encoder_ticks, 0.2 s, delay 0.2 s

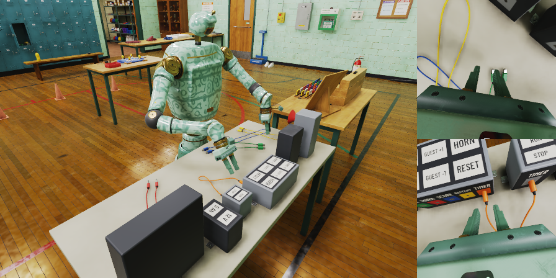R joints 39 47 -47 96 52 -70 60, 567 -315 96, 57 0 -82, 0 -100 0, 30. L joints 46 26 -54 98 76 -120 112, 487 152 93, 20 6 -98, 34 -94 1, 30. Torso joints 354. Base. Camera 1095 -1084 754, -59 66 -47, 75 66 -1
2487,2588,1512,3135,2642,1247,2732,30,2567,2343,1430,3164,2916,686,3323,30,354,0,0,2048

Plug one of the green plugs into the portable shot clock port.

2373,2763,1544,3420,2653,1181,2900,30,2622,2159,1429,2882,2938,727,3349,30,355,0,0,2048
